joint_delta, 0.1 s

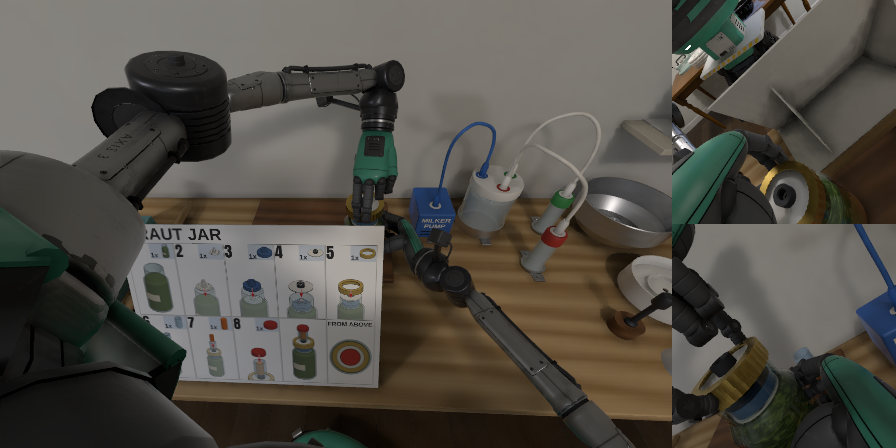R joints 40 9 -64 71 101 -10 14, 495 209 109, -16 95 -27, 99 17 1, 79, tips 16 3 124, 21 98 125, 4 98 125, -12 97 122, -27 94 107. L joints 96 32 -104 58 125 -105 -133, 497 217 192, 1 0 -100, 93 36 1, 68, tips 14 -6 124, 23 -88 125, 6 -89 125, -10 -43 56, -22 -42 51. Torso joints 299. Base. Head 30 42. Camera 103 41 576, 59 37 -72, 50 -87 -4

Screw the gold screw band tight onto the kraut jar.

R499501502501502498498485t501542492i500477501m500486500r500493501l500500500 L500499499502499499502485t502471497i499516499m501515498r500500500l500500500 B500500500
